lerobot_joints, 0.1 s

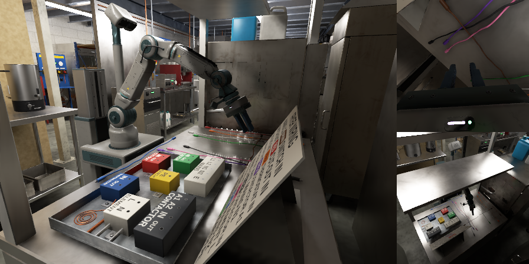R joints -4 27 -6 91 8 31 118, 710 -3 136, 53 1 -85, -70 57 -43, 28. Torso joints 438. Base. Camera 865 -839 356, -39 88 -28, 91 41 1
{"j1.pos": -4.0, "j2.pos": 26.5, "j3.pos": -6.4, "j4.pos": 90.6, "j5.pos": 8.0, "j6.pos": 31.3, "j7.pos": 118.2, "grip.pos": 26, "t1.pos": 437.9, "forward.pos": 0.0, "left.pos": 0.0, "turn_left.pos": 0.0}

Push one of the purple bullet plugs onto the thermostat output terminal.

{"j1.pos": -4.3, "j2.pos": 29.3, "j3.pos": -7.9, "j4.pos": 88.5, "j5.pos": 11.5, "j6.pos": 28.5, "j7.pos": 124.4, "grip.pos": 26, "t1.pos": 437.9, "forward.pos": 0.0, "left.pos": 0.0, "turn_left.pos": 0.0}
